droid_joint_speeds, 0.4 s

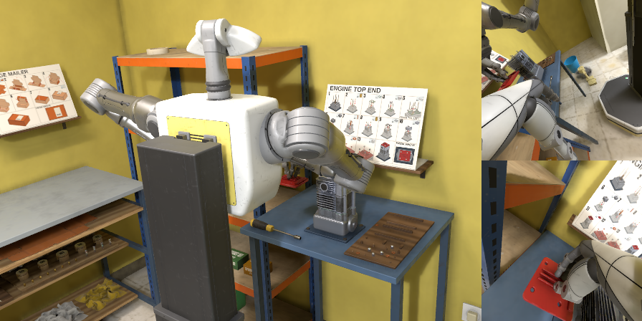R joints 57 8 -67 100 20 -101 89, 576 137 196, -2 4 -100, 100 -5 -2, 10, tips 17 38 133, 25 62 134, 6 65 134, -11 46 60. L joints 15 101 -65 141 80 -16 -35, 311 360 116, 0 0 -100, -30 95 0, 74, tips 9 10 133, 16 -112 134, 6 -47 81, -11 -43 72. Torso joints 877. Base. Camera -827 -788 817, 73 61 -31, 62 -78 -8

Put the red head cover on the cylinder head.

[0.35, 0.30, -0.03, 0.34, 0.48, -0.17, 0.31, 1.00, 0.000, 0.000, 0.000, 0.000, 0.000, 0.000, 0.000, 0.000, 0.000, 0.000, 0.000, 0.000, 0.00, 0.00, 0.00, 0.00, -0.01, 0.00, 0.00, 0.29, 0.000, 0.000, 0.000, 0.000, 0.000, 0.000, 0.000, 0.000, 0.000, 0.000, 0.000, 0.000, 0.001, 0.000, 0.000, 0.000]
